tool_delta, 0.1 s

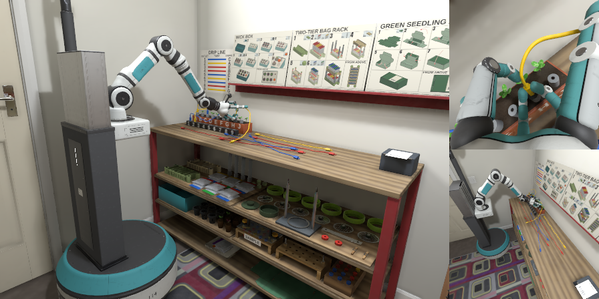R 88 273 1857, 84 34 42, -22 93 -30, 20, tips 0 -19 133, 113 -36 129, 12 13 132, -11 12 131, -112 -36 130. Base. Camera 1173, 1 27 96, 100 -2 0

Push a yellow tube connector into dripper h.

R499503500499500500516t500490500i500500500m478511488r517520496l499500499 B500500500
